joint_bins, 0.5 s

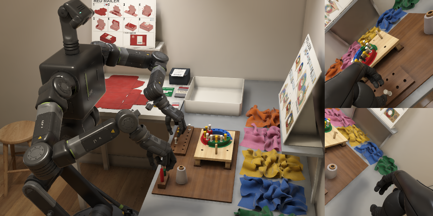R joints 34 67 -22 114 64 -75 22, 456 -351 210, 0 0 -100, 98 18 0, 30, tips 15 24 124, 23 69 126, 6 69 125, -10 40 66, -21 39 59. L joints 66 40 -90 122 29 -79 81, 410 91 81, 0 0 -100, -99 13 0, 22, tips 15 -29 125, 24 -65 126, 6 -66 125, -10 -40 66, -21 -39 60. Torso joints 332. Base. Camera 767 -1459 1039, -23 86 -46, 97 23 -5

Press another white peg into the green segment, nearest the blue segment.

128 128 128 128 128 128 128 78 128 128 128 128 128 128 128 128 128 128 128 128 128 128 128 125 128 126 126 124 131 129 58 128 127 128 128 129 128 128 128 128 128 128 128 128 128 128 128 128 128 128
